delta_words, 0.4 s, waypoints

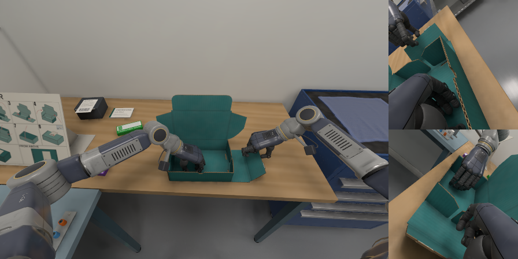R 237 532 383, -11 99 1, -99 -11 2, 29, tips 16 17 107, 16 78 108, 6 44 75, -10 40 66, -21 39 60. L -9 569 349, -1 100 0, -100 -1 -6, 24, tips 15 -26 124, 21 -67 125, 4 -65 125, -12 -66 122, -28 -69 109. Base. Camera 587, 0 70 71, 100 0 0

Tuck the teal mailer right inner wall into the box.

R left 62 up 50 away 2 tipleft 13 close 2t499503499i500500500m500500500r500499500l500500500 L left 4 down 15 tipleft 1 open 2t500497499i500490502m501500500r500500500l500500500 B500500500
